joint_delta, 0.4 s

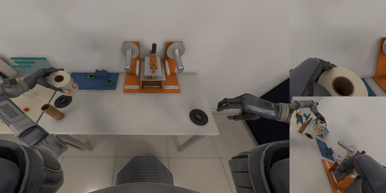R joints 97 38 -42 103 107 -113 -57, 314 -337 263, 24 41 -88, 44 77 47, 49, tips 15 15 125, 24 79 126, 6 79 125, -10 40 66, -21 39 59. L joints 57 43 -4 69 69 -88 -23, 524 461 237, 34 -62 -70, -93 -14 -33, 96, tips 16 11 123, 21 -109 123, 3 -98 126, -13 -95 122, -28 -96 106. Torso joints 579. Base. Head 0 54. Camera 106 1 670, 58 0 -81, 0 -100 0

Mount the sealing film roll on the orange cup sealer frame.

R501499500499500499499501t500499500i500500500m500500501r500500500l500500500 L473374533647593520394488t500463502i499530506m501521498r501504501 B500500500
